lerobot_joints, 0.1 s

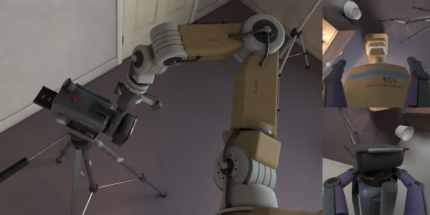R joints 33 110 -32 119 -58 22 40, 306 -475 1183, 33 26 -91, 16 93 32, 57, tips 0 -37 145, 0 36 146. L joints 150 -13 -134 57 76 103 32, 284 -5 1436, 0 0 -100, 0 -100 0, 126, tips 0 75 146, 0 -74 147. Torso joints 672. Camera 241 -74 1924, -8 -53 -84, -99 -5 12
{"right_j1.pos": 33.0, "right_j2.pos": 110.2, "right_j3.pos": -31.5, "right_j4.pos": 119.4, "right_j5.pos": -58.4, "right_j6.pos": 22.1, "right_j7.pos": 40.1, "right_grip.pos": 45, "right_thumb_x.pos": 0.0, "right_thumb_y.pos": -37.5, "right_thumb_z.pos": 145.5, "right_index_x.pos": 0.0, "right_index_y.pos": 36.1, "right_index_z.pos": 146.1, "left_j1.pos": 150.1, "left_j2.pos": -13.2, "left_j3.pos": -133.6, "left_j4.pos": 56.7, "left_j5.pos": 75.8, "left_j6.pos": 103.4, "left_j7.pos": 31.9, "left_grip.pos": 100, "left_thumb_x.pos": 0.0, "left_thumb_y.pos": 74.6, "left_thumb_z.pos": 146.0, "left_index_x.pos": 0.0, "left_index_y.pos": -74.1, "left_index_z.pos": 146.5, "t1.pos": 671.6}

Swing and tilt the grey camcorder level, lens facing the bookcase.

{"right_j1.pos": 30.5, "right_j2.pos": 107.7, "right_j3.pos": -24.2, "right_j4.pos": 122.9, "right_j5.pos": -62.5, "right_j6.pos": 17.9, "right_j7.pos": 53.7, "right_grip.pos": 34, "right_thumb_x.pos": 0.0, "right_thumb_y.pos": -8.3, "right_thumb_z.pos": 137.5, "right_index_x.pos": 0.0, "right_index_y.pos": -8.2, "right_index_z.pos": 129.2, "left_j1.pos": 150.0, "left_j2.pos": -13.2, "left_j3.pos": -133.6, "left_j4.pos": 56.6, "left_j5.pos": 75.9, "left_j6.pos": 103.4, "left_j7.pos": 31.9, "left_grip.pos": 100, "left_thumb_x.pos": 0.0, "left_thumb_y.pos": 74.6, "left_thumb_z.pos": 146.0, "left_index_x.pos": 0.0, "left_index_y.pos": -74.1, "left_index_z.pos": 146.5, "t1.pos": 671.7}
